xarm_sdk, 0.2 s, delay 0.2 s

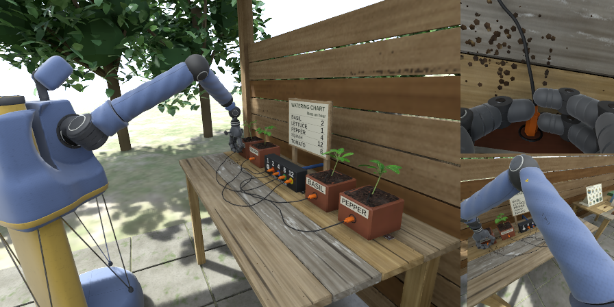R 821 -599 41, 0 0 -100, 61 80 0, 0, tips 0 -14 158, 15 5 159, -15 11 160. Base. Camera -627 -1304 524, 85 44 -29, 44 -89 -7
arm.set_servo_cartesian([820.6, -599.0, 41.0, 180.0, 0.0, 142.8])
arm.set_gripper_position(0)
arm.move_thumb(0.0, -14.3, 158.0)
arm.move_index(15.2, 5.2, 159.3)
arm.move_middle(-15.2, 11.1, 160.2)
base.move(0.0, 0.0, 0.0)

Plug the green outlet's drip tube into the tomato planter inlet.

arm.set_servo_cartesian([824.0, -601.9, 41.0, 179.9, 0.2, 142.8])
arm.move_thumb(0.0, -12.2, 156.9)
arm.move_index(15.2, 5.1, 158.3)
arm.move_middle(-15.2, 9.0, 159.2)
base.move(0.1, -0.1, 0.0)
